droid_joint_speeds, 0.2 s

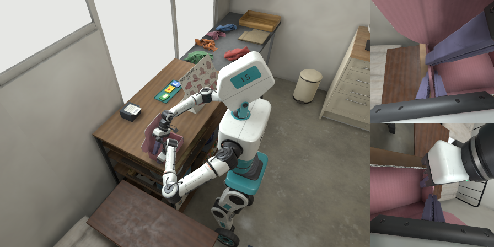R joints 80 -2 -86 64 -92 55 -109, 528 197 939, 12 57 -81, 11 81 58, 1. L joints 61 51 -75 118 48 -79 64, 495 206 879, 43 -1 -90, -3 -100 0, 12. Torso joints 387. Base. Camera -133 949 2232, 34 -60 -73, -89 -45 -4

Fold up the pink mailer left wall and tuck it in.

[-0.08, -0.09, -0.03, -0.15, -0.01, -0.06, -0.08, 0.95, 0.00, 0.01, 0.00, -0.01, 0.01, 0.02, -0.05, 0.93, -0.001, 0.000, 0.000, 0.00]
